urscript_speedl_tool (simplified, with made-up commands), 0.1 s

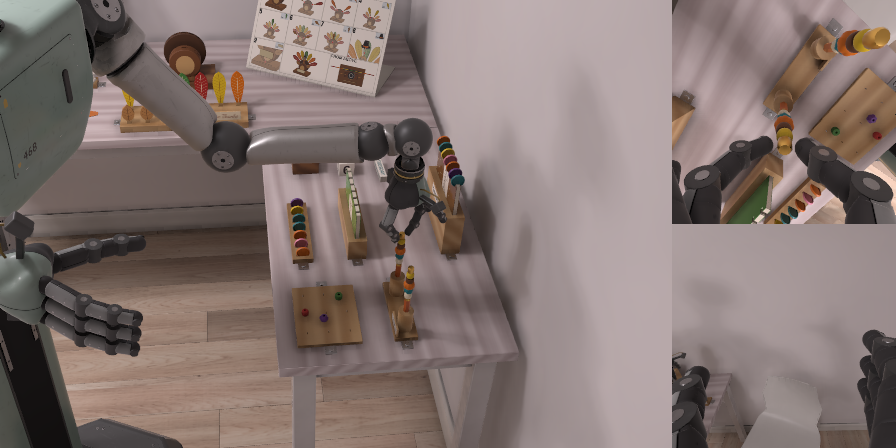R -216 683 693, 98 18 13, 14 -2 -99, 126, tips 0 -75 145, 23 74 147, 0 74 147, -23 74 147. L 167 1147 1339, -1 100 0, -78 -1 -62, 18, tips 0 19 145, 23 -94 136, 0 -17 146, -23 -94 136. Base. Camera 1334, 2 64 76, 100 -3 0

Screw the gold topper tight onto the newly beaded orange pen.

right: speedl(in_tool([0.000, 0.000, 0.000, 0.00, 0.00, 0.00]), a=5)
right: rq_move(0)
right: set_thumb([0.000, 0.000, 0.000])
right: set_index([0.000, 0.000, 0.000])
right: set_middle([0.000, 0.000, 0.000])
right: set_ring([0.000, 0.000, 0.000])
left: speedl(in_tool([0.000, 0.000, 0.000, 0.02, -0.01, -1.96]), a=5)
left: rq_move(217)
left: set_thumb([0.000, 0.000, 0.000])
left: set_index([0.000, -0.011, -0.011])
left: set_middle([0.000, 0.000, 0.000])
left: set_ring([0.000, -0.011, -0.011])
set_base([0.000, 0.000, 0.00])
